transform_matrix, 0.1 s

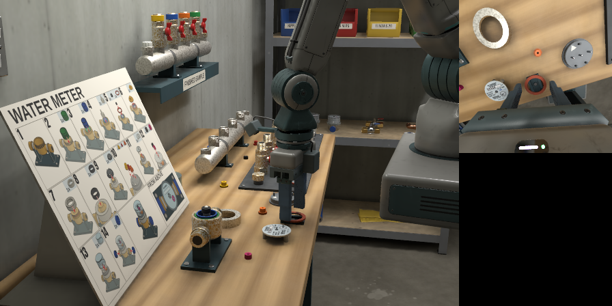R 322 264 22, 0 0 -100, -10 -100 0, 58. Camera 54 1193 401, 38 -89 -27, -92 -39 -1
matrix: 0.995 -0.098 -0.005 0.322 -0.098 -0.995 -0.003 0.264 -0.004 0.003 -1.000 0.022; gripper: 0.058

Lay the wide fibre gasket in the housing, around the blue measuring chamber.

matrix: 0.995 -0.098 -0.001 0.322 -0.098 -0.995 -0.003 0.264 -0.001 0.003 -1.000 0.014
